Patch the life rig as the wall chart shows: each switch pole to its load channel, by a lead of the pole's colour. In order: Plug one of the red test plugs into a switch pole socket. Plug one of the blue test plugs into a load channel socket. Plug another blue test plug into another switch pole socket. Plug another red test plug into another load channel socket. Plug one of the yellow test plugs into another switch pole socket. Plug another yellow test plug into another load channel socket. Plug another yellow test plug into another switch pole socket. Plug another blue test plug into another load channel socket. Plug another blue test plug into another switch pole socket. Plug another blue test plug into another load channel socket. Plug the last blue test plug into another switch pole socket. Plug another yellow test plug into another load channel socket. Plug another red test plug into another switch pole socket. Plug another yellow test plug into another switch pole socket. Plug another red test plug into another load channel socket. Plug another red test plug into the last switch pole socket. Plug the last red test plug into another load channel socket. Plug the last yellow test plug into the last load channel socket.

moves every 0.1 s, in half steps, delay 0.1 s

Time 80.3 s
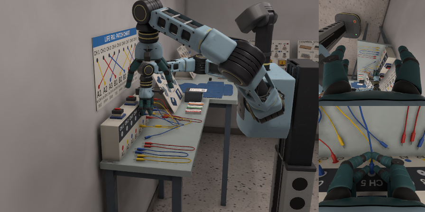C516 R486626648501600500478500403000t519494629i519505628m481510630r481489629e556571676 L494555507501598520400500505112t519566631i519434631m481434631r481566631e553533462

hold
hold
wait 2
R497500500i500479487m500473485r500527485
R500500500500500500500t500507496i500488493m500483491r500518492
R503500500t500495501i500504501m500498499r500502499
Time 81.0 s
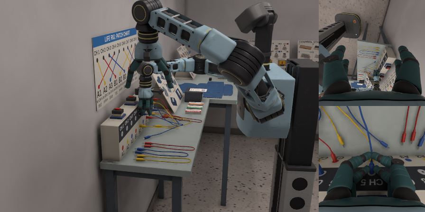C516 R486626648501600500477500403000t519494629i519505628m481510630r481489630e557571676 L494555508501598520400500505112t519566631i519434631m481434631r481566631e553533462

Rt500488502i500513503m500508501r500494501
Rt500488502i500515503m500509501r500493501
Ri500511502m500509501r500493501
Rt500497501i500505501m500504501r500496501
R506494500i500501500m500500501r500499500
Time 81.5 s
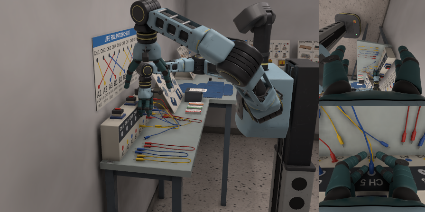C516 R485627648501600500478500403021t519481631i519518631m481519631r481481631e557571677 L493556508501598520400500505112t519566631i519434631m481434631r481566631e553534462

R511482497500498500500m500499500
R521470496500494500500r500501500
R551468492500482500500
R576476487500466500500
R588498470500448500500e548494532
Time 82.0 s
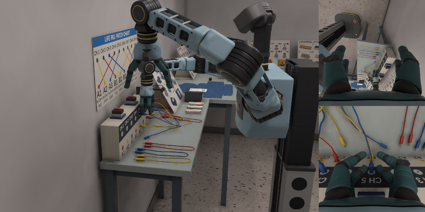C516 R490623648501600500483500401022t519481632i519518631m481519631r481481631e562570680 L493556508501598520400500505112t519566631i519434631m481434631r481566631e553534462

R580522453499436499500e531502520
R550556440500430497500
R519584439500430497500
R496602456500434497500
R487604482499440499500
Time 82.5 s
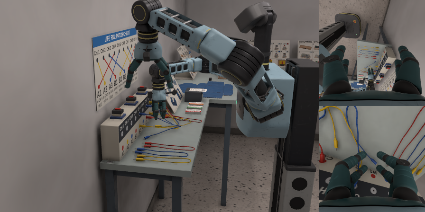C516 R501631638501600501528501404022t519481632i519518631m481519631r481481631e563573681 L493555508501598520400500505112t519566631i519434631m481434631r481566631e553533462

R477588503500448500500
R467564512499456501500
R465540512499468501500
R467522510499480501500
R480510505501490501500t499501499
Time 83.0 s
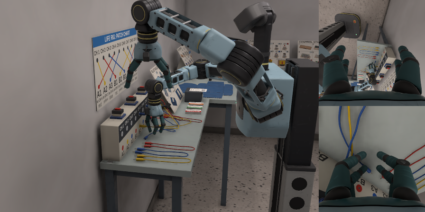C516 R495646638502600501557499418022t519481632i519518631m481519631r481481631e558578677 L493555508501598520400500505112t519566631i519434631m481434631r481566631e553533462

hold
R499500501501498501500
hold
hold
hold
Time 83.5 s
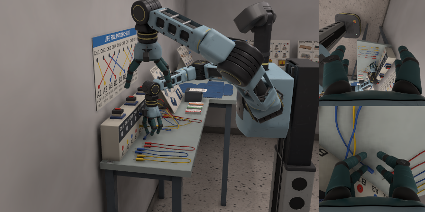C516 R493647638501600501560500420020t518482630i519518631m481519631r481481631e557578677 L493555508501598520400500505112t519566631i519434631m481434631r481566631e553533462

R501500496499488499500t500488500i500510500m500509500r500490500
R502498490497474500500t501486500
R502498487497456500500t501487500r500492500e490496493
R500498483499442501500t500492500e490490493
R500498486500430500500i500501500e489492491
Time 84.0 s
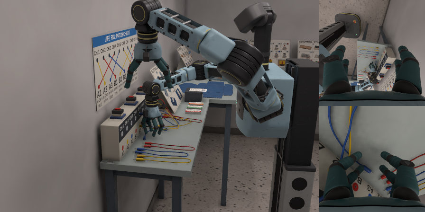C516 R494647637501600501571500430041t519470630i519528631m481527631r481472631e557579677 L493555508501598520400500505112t519566631i519434631m481434631r481566631e553533462

R499498490500426500500m500501500
R499498493500432500500t500499501
R500498494500444500500t500501501
R500498494500458500500t500502501
R500500494501470499500t500494500i500508500m500509500r500492500
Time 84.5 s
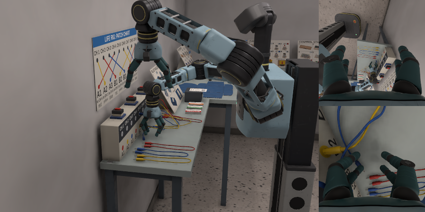C516 R494647636499600501596501470044t519468632i519528631m481528631r481472631e557578676 L494555508501598520400500505112t519566631i519434631m481434631r481566631e553534462

R499500496501482499500t500479499i500520500m500521500r500480500
Rt500475498i500521500m500521500r500480500
Rt500479497
Rt500488497
hold
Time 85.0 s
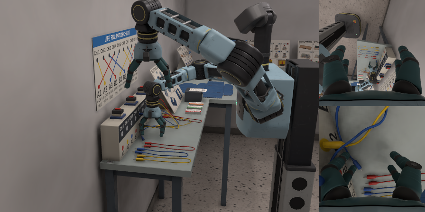C516 R493647635499600501597501477092t518441629i519549631m481549631r481452631e557578676 L493555508501598520400500505112t519566631i519434631m481434631r481566631e553534462

Rt500499500
Rt500503501r500499500
Rt500505502
Rt500506501
Rt500506501
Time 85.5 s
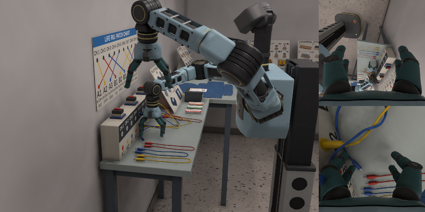C516 R493647635499600501597501477090t518444630i519550631m481550631r481450631e557578676 L493555508501598520400500505112t519566631i519434631m481434631r481566631e553534462

Rt500505501
Rt500504501
hold
Rt500502500
hold
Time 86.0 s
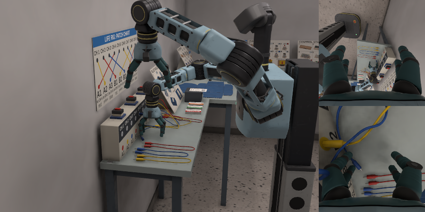C516 R493647635500600501598500478084t518450631i519550631m481550631r481450631e556578676 L493555508501598520400500505112t519566631i519434631m481434631r481566631e553534462

hold
hold
R502498487t501491500i500508500m500508500r500492500
R500498475500498497500t501489500
R499498465t500492500
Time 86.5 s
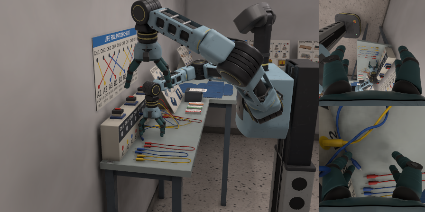C516 R493647633500600501598500478095t519444632i519555631m481555631r481445632e555578675 L493555508501598520400500505112t519566631i519434631m481434631r481566631e553534462

R499500462t500496500
R500500469t499500500
R502500476t500494500i500508500m500507500r500492500
R502498487t500493500i500509500m500508500r500491500
Rm500507500
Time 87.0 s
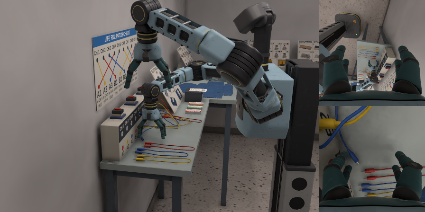C516 R493647628501600501598499479108t519437632i519562631m481561631r481439632e553578673 L493555507501598520400500505112t519566631i519434631m481434631r481566631e553534462

hold
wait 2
R501510499501500501500
R501522499503500503500
R501528499
R501526501
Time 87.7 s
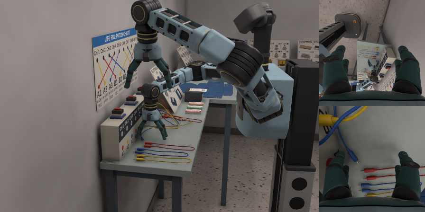C516 R492649627501600502598500479112t519434631i519567631m481566631r481434631e552579672 L493555508501598520400500505112t519566631i519434631m481434631r481566631e553534462

R501518501
Rt500506500i500494500m500494500r500506500
Rt500512500i500487500m500488500r500512500
R503500500500502500500
Rt500510499i500490499m500490499r500510499
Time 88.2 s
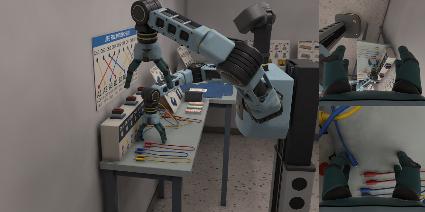C516 R492652627500600502598500479105t519440632i519561632m481561632r481439632e552580671 L493555508501598520400500505112t519566631i519434631m481434631r481566631e553534462

Rt500510499i500490499m500490499r500510499
R504498501500502500500t500511500i500489500m500489500r500511500
Rt500512500i500488500m500488500r500511500
R506498500500502500500t500512500i500488500m500488500r500512500
R506498500500504500500t500512500i500488500m500488500r500511500
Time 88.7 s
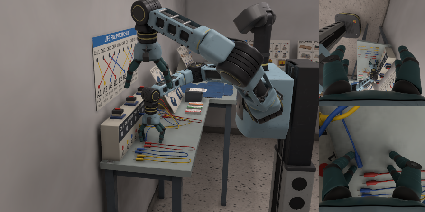C516 R493652627500600502597500477067t519459631i519542631m481543631r481457631e552580672 L493555508501598520400500505112t519566631i519434631m481434631r481566631e553534462

Rt500512500i500488500m500488500r500512500
R506500500500504500500t500512500i500488500m500488500r500512500
R506500500500504500500t500512500i500488500m500488500r500512500
R508500500500504500500t500505500i500488500m500488500r500512500
R507500501500504500500t500505500i500495500m500494500r500506500
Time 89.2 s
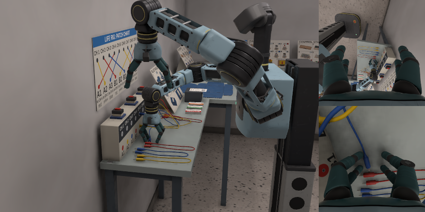C516 R493652627500600502597500475032t519477631i519525631m481525631r481473631e552580672 L493555508501598520400500505112t519566631i519434631m481434631r481566631e553534462

R507500501500504500500i500495500m500495500r500506500
R506500500500506500500t500504499i500495499m500495499r500505499
R507500499t500509497i500486495m500486495r500514495
R507500499500506500500t500501500i500499500m500499500r500502500
Ri500503501m500503501
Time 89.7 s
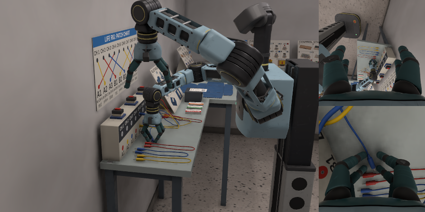C516 R494652627500600502596500472016t519483630i519515630m481516630r481483630e553580673 L493555508501598520400500505112t519566631i519434631m481434631r481566631e553534462

R507498501500504500500
R507498501500504500500
R507500501500504500500
R506500500500504500500e500496500
R506500500500504500500e500496500
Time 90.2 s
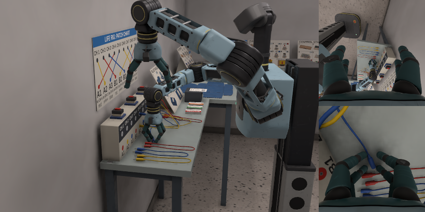C516 R495652627500600502595500469020t519482631i519518631m481518631r481482631e553580673 L493555508501598520400500505112t519566631i519434631m481434631r481566631e553534462

R506500500500504500500e500496500
R506500500500504500500e500498500
R506500500
R506500500500502500500
R504500501500502500500
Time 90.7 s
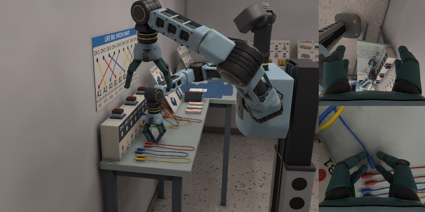C516 R496652627500600502594501466020t519482631i519518631m481518631r481482631e554580673 L493555508501598520400500505112t519566631i519434631m481434631r481566631e553534462

hold
hold
R503500500
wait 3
R504500518500486500500
R504498535499470499500
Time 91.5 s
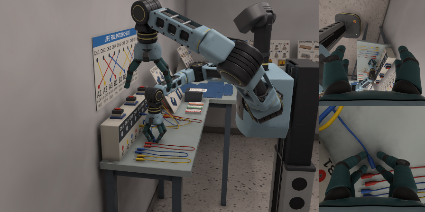C516 R496652627500600502594501465020t519482631i519518631m481518631r481481631e554580674 L493555508501598520400500505112t519566631i519434631m481434631r481566631e553534462

R505498551499458499500
R505498551499456499500
R504500527500468500500
R501500499
R500502486
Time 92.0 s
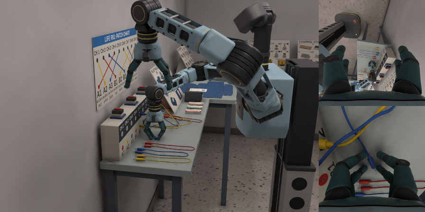C516 R497652635501600502600500490020t519482631i519518631m481518631r481481631e558579677 L493555508501598520400500505112t519566631i519434631m481434631r481566631e553534462

R500506489
hold
Rt500505500i500495500m500495500r500504500
hold
Rt500505500
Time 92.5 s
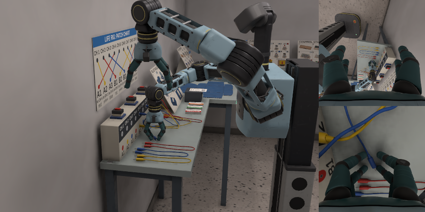C516 R497652633500600502600500492016t519484631i519516631m481517631r481483631e557580676 L494555508501598520400500505112t519566631i519434631m481434631r481566631e553534462

Rt500503500i500496500m500495500r500504500
Rt500505498i500493498m500493498r500506498
Rt500512495i500482492m500481492r500518493
R500502500t500518491i500473485m500472485r500527486
R501494499t500518491i500474484m500472484r500527484
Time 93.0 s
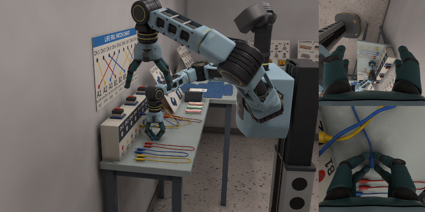C516 R497652633501600502600500492000t519491629i519508629m481511630r481489630e557580676 L493555507501598520400500505112t519566631i519434631m481434631r481566631e553534462

R503482500m500472484
R508466500500506500500r500526484
R518456499500514500500i500477486m500478487r500522487
R540454492500534500500i500476485m500477486r500523486e520478517
R561458485500554500500
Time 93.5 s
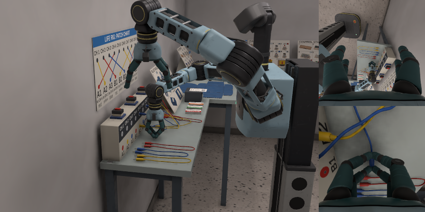C516 R498647633500600502599500487000t519496628i519506629m481506628r481494628e559577678 L493555508501598520400500505112t519566631i519434631m481434631r481566631e553534462

R561454479500574500500
R548448472500586500500
R526456449499592499500
R508472425499592499500
R498490407499592499500e444496457
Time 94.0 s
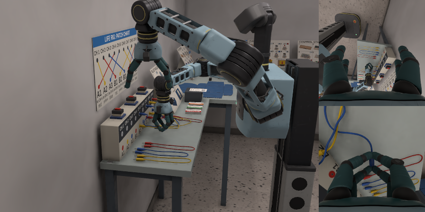C516 R507638627500600501578501438000t520495628i519506629m481506628r481494628e560575679 L494555508501598520400500505112t519566631i519434631m481434631r481566631e553534462

R490504404499592501500e438500449
R474516430499594501500e447502451
R456524461499594501500
R439524490500590500500
R428518501499582501500
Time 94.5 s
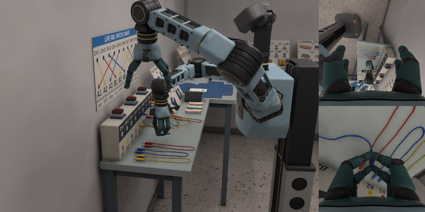C516 R502640612501600501523500403000t520495628i519506629m481506628r481494628e550575670 L493555507501598520400500505112t519566631i519434631m481434631r481566631e553533462

R429514505500570503500
R435508508500558503500
R449504508500538503500
R460502508500522503500
R477500505
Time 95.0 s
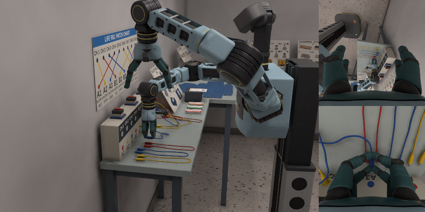C516 R488643613501600500480500402000t520495628i519506629m481506628r481494628e545577663 L493555507501598520400500505112t519566631i519434631m481434631r481566631e553533462

hold
hold
hold
R501500501500500500500
hold
hold
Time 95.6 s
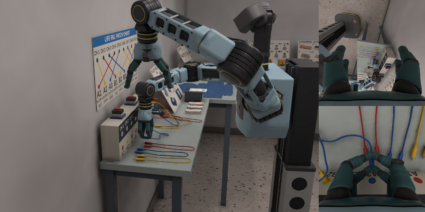C516 R486643613500600500478500402000t520495628i519506629m481506628r481494628e544578663 L493555507501598520400500505112t519566631i519434631m481434631r481566631e553533462

hold
R494500503
R486500506
R480500505
R480500505
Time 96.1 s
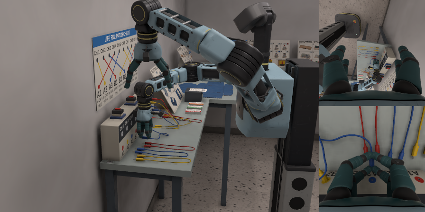C516 R484643614500600500478500402000t520495628i519506629m481506628r481494628e543578662 L493555507501598520400500505112t519566631i519434631m481434631r481566631e553533462

R483500506
R484500504
R484500504
R484500504
R486500506
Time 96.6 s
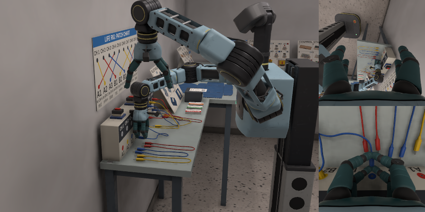C516 R480643615500600500478500402000t520495628i519506629m481506628r481494628e542578659 L493555507501598520400500505112t519566631i519434631m481434631r481566631e553533461

R487500504
R491498503
R494498503
hold
hold
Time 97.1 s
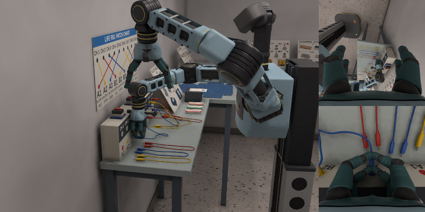C516 R478643615500600500478500402000t520495628i519506629m481506628r481494628e541579658 L493555507501598520400500505112t519566631i519434631m481434631r481566631e553533461

hold
R517500500500496500500e506494509
R535500502499490499500e511492520
R558500505500480497500
R572502511499470496500
R575508522500454497500
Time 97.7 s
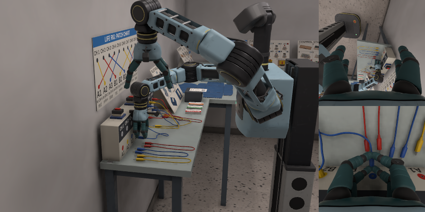C516 R483643615501600500485500401000t520495628i519506629m481506628r481494628e544577663 L493556507501598520400500505112t519566631i519434631m481434631r481566631e553534462

R569512536500442497500
R558514542499436499500
R548514543499440499500
R539520534499450499500
R529526527501462499500
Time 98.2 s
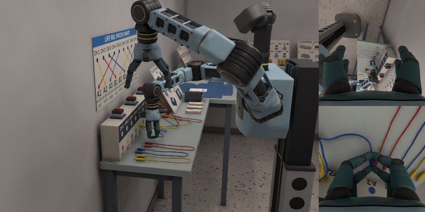C516 R496646622501600500524500403000t520495628i519506629m481506628r481494628e553578673 L493555508501598520400500505112t519566631i519434631m481434631r481566631e553534462

R520528517501476499500
R513524510501486499500
Rt499507496i500484490m500484491r500516491
R504506504t499496501i500500498m500500499r500500499
Rt499487503i500511502m500511503r500489503
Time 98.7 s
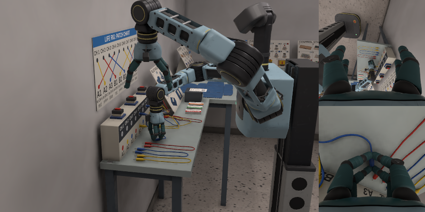C516 R499651625502600501538500408000t520494628i519505629m481506628r481494628e555580674 L493555508501598520400500505112t519566631i519434631m481434631r481566631e553534462

Rt499488503i500513503m500513503r500487503
Rm500510503
Rm500505501r500495501
R501500499
R503498500
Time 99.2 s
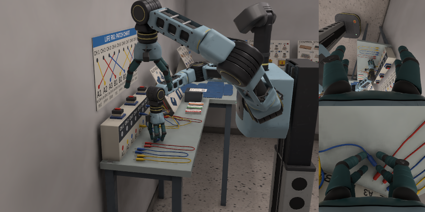C516 R499651626502600501538500408020t519482631i519518631m481518631r481482631e555580674 L493555508501598520400500505112t519566631i519434631m481434631r481566631e553534462

R508490503
R515480507e508486509
R525478512500498500500
R534480514
R532486513499496499500
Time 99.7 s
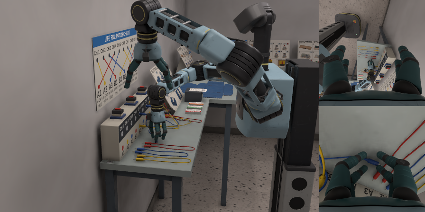C516 R501648627502600501539500408021t519482631i519518631m481518631r481482631e557578677 L493555508501598520400500505112t519566631i519434631m481434631r481566631e553534462

R525492509
R514496506
R507498501500500500500
hold
hold
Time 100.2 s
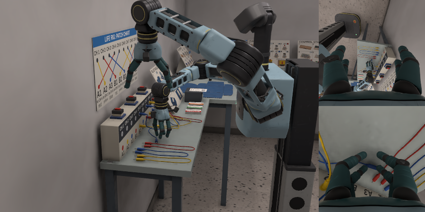C516 R505647628502600501540500408021t519482631i519518631m481518631r481482631e560578679 L493555508501598520400500505112t519566631i519434631m481434631r481566631e553534462

hold
R503496503500490500500
R501494504500476500500
R499490507500458500500
R496486507500444500500
R491486508500432500500
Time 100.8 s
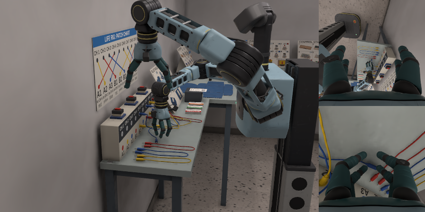C516 R505646629502600501557500418021t519482631i519518631m481518631r481482631e560577679 L493555508501598520400500505112t519566631i519434631m481434631r481566631e553534462

R486488508499422501500
R479492510499416501500e492492494
R476498510499414501500
R479506507501418501500
R484510504501424501500
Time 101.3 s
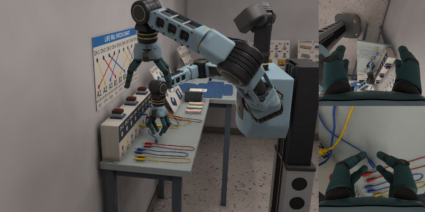C516 R501644631501600501590499457021t519482631i519518631m481518631r481482631e559576678 L493555508501598520400500505112t519566631i519434631m481434631r481566631e553533462

R490512501501436501500
R493510501499448501500
R496508501499462501500
R499506501499474501500
hold
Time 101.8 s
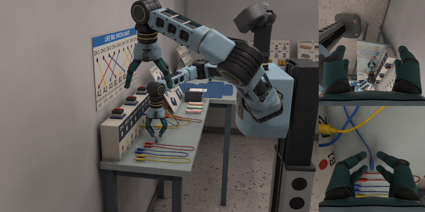C516 R498647631500600501600500497021t519482631i519518631m481518631r481482631e558578677 L493555508501598520400500505112t519566631i519434631m481434631r481566631e553533462

R503500500500494500500
hold
hold
hold
R500510500500498500500
R499522501
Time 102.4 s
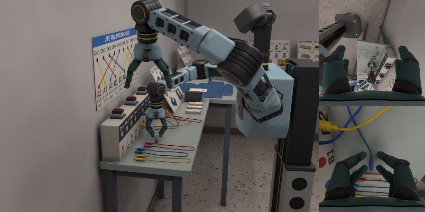C516 R498647631500600501600500500021t519482631i519518631m481518631r481482631e558578677 L493555508501598520400500505112t519566631i519434631m481434631r481566631e553533462

R499532501501498501500
R500532500501498501500
R503524500
R503512500
hold
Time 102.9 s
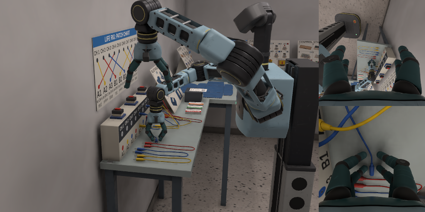C516 R498652631500600502600500502021t519482631i519518631m481518631r481482631e557580676 L493555508501598520400500505112t519566631i519434631m481434631r481566631e553533462

hold
Rt500506500i500495500m500496501r500504501
Rm500496500r500504500
Rt500506500i500494500m500495500r500505500
Rm500494500r500505500
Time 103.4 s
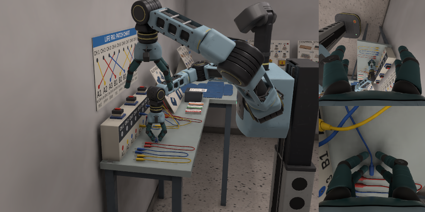C516 R498652631500600502600500502012t519487631i519514631m481517631r481484631e557580676 L493555507501598520400500505112t519566631i519434631m481434631r481566631e553533462

Rt500508497i500488496m500487496r500512496
Rt500515493i500478489m500477490r500522490
R501504501t500518491i500474485m500473485r500527485
R501494501t500518490i500474484m500471483r500529483
R503484500i500475484e496486499
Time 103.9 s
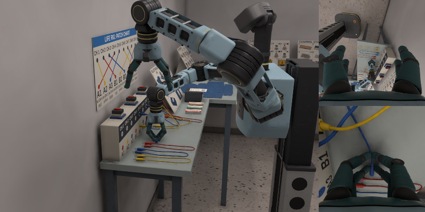C516 R498652631500600502600500502000t519493630i519506629m481511630r481489630e557580676 L493555507501598520400500505112t519566631i519434631m481434631r481566631e553533462

R503478500e499486499
R503478500 Le496500501
R503484500e500494500
R503492500
hold
